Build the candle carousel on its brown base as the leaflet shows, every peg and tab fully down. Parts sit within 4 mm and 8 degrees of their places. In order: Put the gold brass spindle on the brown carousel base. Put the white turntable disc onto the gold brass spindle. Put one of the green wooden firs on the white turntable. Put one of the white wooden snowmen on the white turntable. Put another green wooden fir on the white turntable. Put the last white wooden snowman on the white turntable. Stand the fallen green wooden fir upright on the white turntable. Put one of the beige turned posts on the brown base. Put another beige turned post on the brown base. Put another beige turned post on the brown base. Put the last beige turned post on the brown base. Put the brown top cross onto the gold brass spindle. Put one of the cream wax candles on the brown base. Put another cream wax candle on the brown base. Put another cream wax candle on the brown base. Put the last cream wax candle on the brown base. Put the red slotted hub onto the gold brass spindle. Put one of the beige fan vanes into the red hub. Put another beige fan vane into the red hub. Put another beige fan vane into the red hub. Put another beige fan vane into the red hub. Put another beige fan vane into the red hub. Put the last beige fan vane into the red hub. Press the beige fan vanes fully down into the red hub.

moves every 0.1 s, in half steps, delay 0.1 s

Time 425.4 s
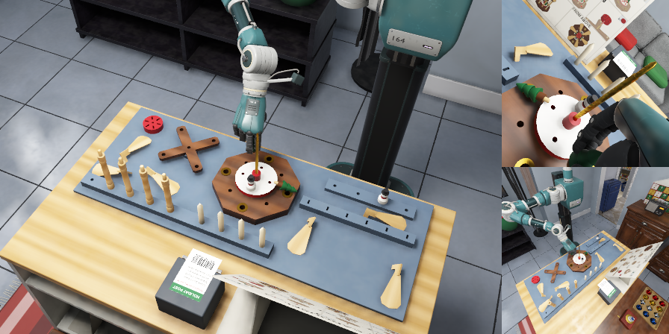C551 R507757481500600500480500402012t514532624i523556624m507562626r490543556l478542551e492687582

R473504433501510502500t500512497i500498500e480502435
R491516457498506501500
R500510482t500512496
hold
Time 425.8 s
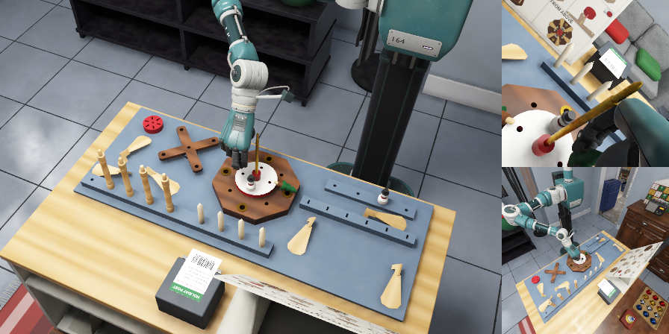C551 R501758469500600500475500403012t514532624i524556625m507562626r490543556l478542551e489687570

Rt499508498i500500499m499490496
Rt499508498
hold
R506502500m500491496
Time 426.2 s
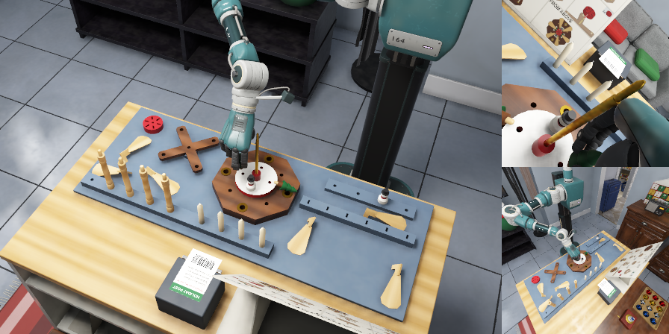C551 R501758469500600500474500403013t514531624i524556624m506561626r490543556l478542551e489687570

R506504500500500503500
R508506501
R508506501498500504500
R508506501
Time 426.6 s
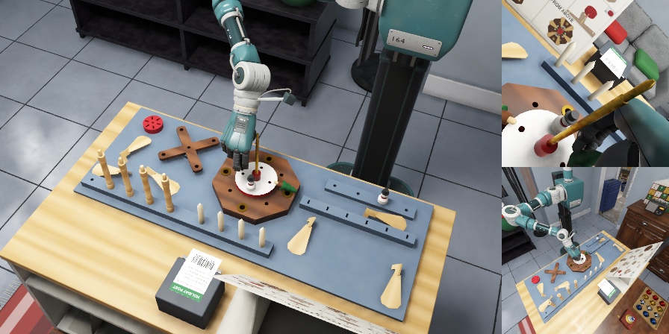C551 R502760469499600500474500403013t514531624i524557624m506561626r490543556l478542551e489688569

R508504501497500503500
R507504502
R507506502498500501500
R504506502
